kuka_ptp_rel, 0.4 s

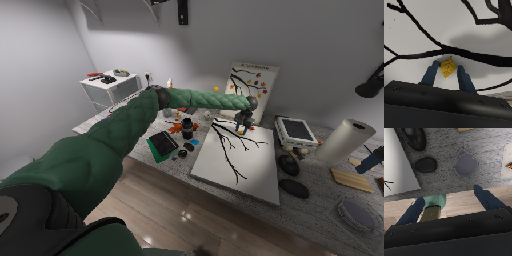R joints 126 83 -117 133 98 -93 50, 523 -424 1040, 0 0 -100, 0 -100 0, 110. L joints 82 19 -96 80 83 -80 -145, 859 -39 796, 0 0 -100, 46 89 0, 43. Torso joints 628. Base. Head 21 41. Camera 142 25 1395, 70 27 -66, 35 -93 -1

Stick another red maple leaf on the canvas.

R: PTP_REL {A1 -0.14, A2 0.00, A3 -0.11, A4 0.08, A5 -0.20, A6 0.17, A7 0.06}
L: PTP_REL {A1 1.88, A2 3.39, A3 1.46, A4 4.30, A5 1.15, A6 -2.25, A7 4.04}
L: GRIP(49.6)
SET_torso({t1 2.2})
